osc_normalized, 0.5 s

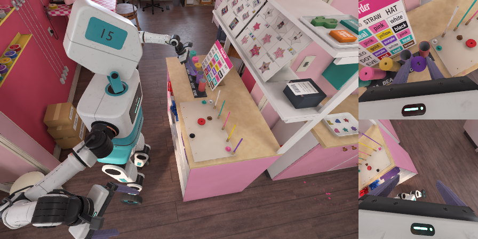R 211 -466 1191, 42 19 -89, -33 -88 -34, 128. L 425 523 1045, 57 -5 -82, -8 -100 1, 53. Base. Camera 378 -573 1878, -2 61 -80, 100 9 4

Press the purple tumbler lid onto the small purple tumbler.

[0.000, 0.000, 0.000, 0.000, 0.000, 0.000, -1.00, 0.232, 0.196, -0.040, 0.000, 0.000, 0.000, 0.32, 0.000, 0.000, 0.000]
